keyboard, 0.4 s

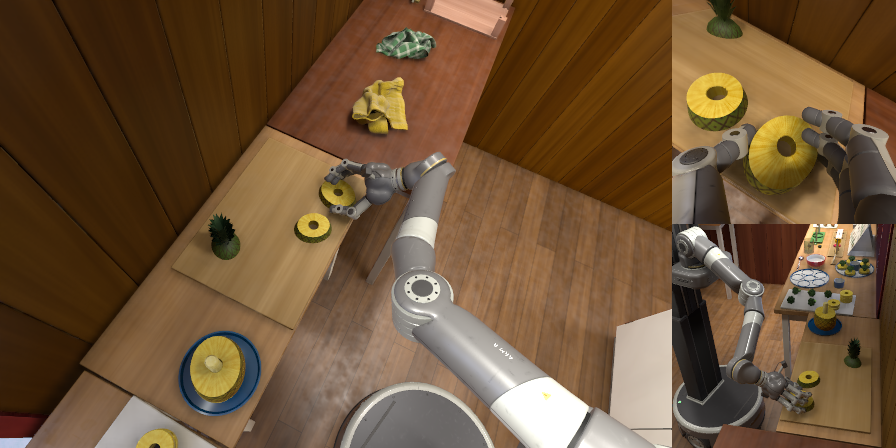R 113 903 597, -80 59 12, -1 -21 98, 61, tips 0 -50 176, 30 31 176, 0 34 177, -30 56 178. Camera 952, 11 87 48, 99 -12 0

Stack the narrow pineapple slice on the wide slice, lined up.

> r8 x21 thumb 0 3 0 index 0 -2 0 middle 0 -4 0 ring 0 -8 -1
